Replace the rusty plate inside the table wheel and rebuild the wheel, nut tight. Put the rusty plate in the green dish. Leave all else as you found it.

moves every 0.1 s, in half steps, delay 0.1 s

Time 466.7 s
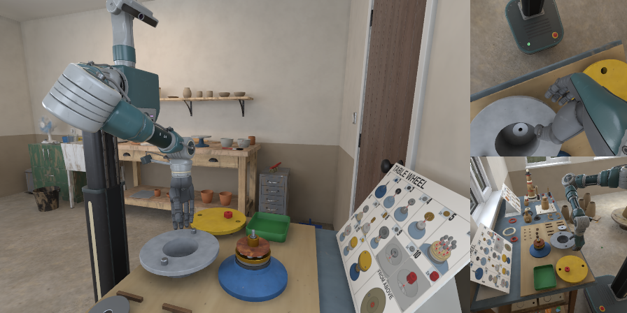C509 R460576415518573434481568570052t515513624i521580625m504581625r488581622l473583610e431492362

hold
hold
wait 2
R499502502
hold
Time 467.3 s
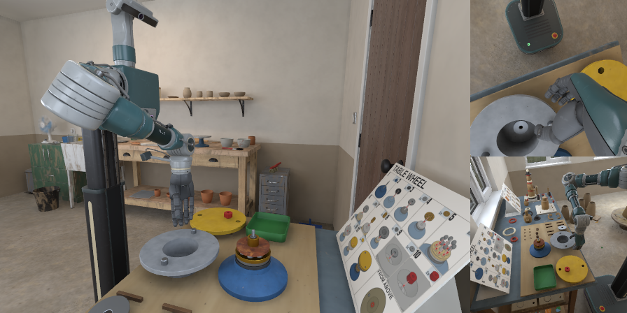C509 R460574415517573434481568570052t515513624i521580625m504580625r488581622l473583610e431491362

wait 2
R498500503t500499500i500502500m500499500
Rt500494501i499508501m500490497r500494498l500498500
Rt500485501i496517501m501471479r501474487l502483498
Rt500479499i495521498m502466460r502462468l505464484
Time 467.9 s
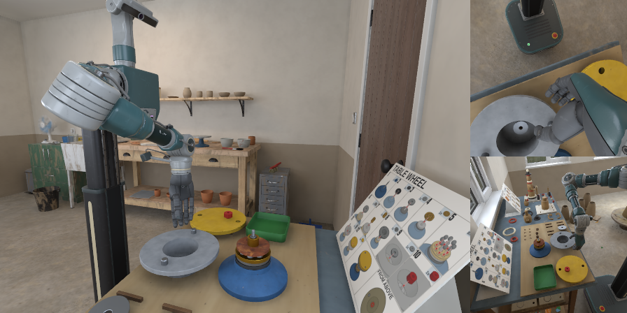C509 R460575415517573434481568570055t515510625i521586626m504574623r488577620l473582610e431491362

Rt500481498i495516497m502478460r502469453l506460463
Rm501491474r502485463l503474457
Rm500499488l501493470
Rm500499494l500500485
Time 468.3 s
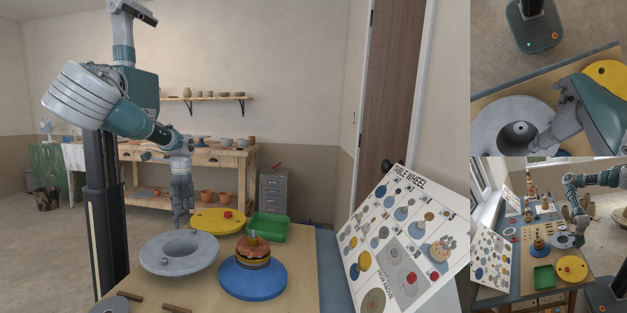C509 R460575415517573434481568570071t515488623i515606624m506544579r490540573l479538569e431491362

Rm500500496r500500495l501501494
R503488499501506498500t500505501i500495501
R509468496506516494500t500511502i500490502
R520442491509530489500t500512501i500489501
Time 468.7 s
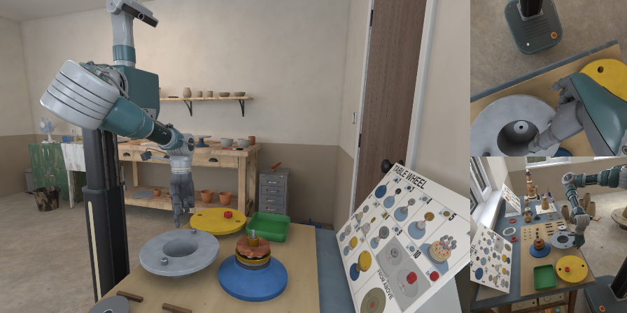C509 R460573415516573434483568571067t515491624i515602625m506544574r490540567l479539560e431491362

R531422484512546484500t500512500i500487500e456458473
R543420477516558482500t500510500i500489500e452458475
R554430470518564478500t500503500i500499500e448468477
R562452465520566479500t501515500i501485500m500500499r500501498l500500499e452480479
